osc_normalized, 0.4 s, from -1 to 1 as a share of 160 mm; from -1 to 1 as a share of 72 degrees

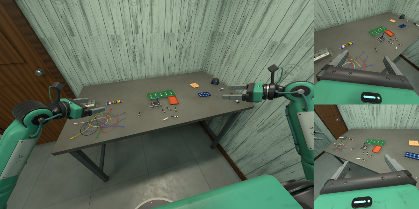R 487 -459 297, 72 56 -41, 60 -80 -6, 110. L 594 210 245, 69 -53 -49, -64 -76 -9, 110. Camera 136 -19 592, 74 -16 -65, -21 -98 0

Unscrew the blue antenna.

[0.039, 0.039, -0.015, 0.001, 0.001, -0.042, -0.87, 0.001, -0.004, 0.001, 0.000, 0.000, 0.000, -1.00]
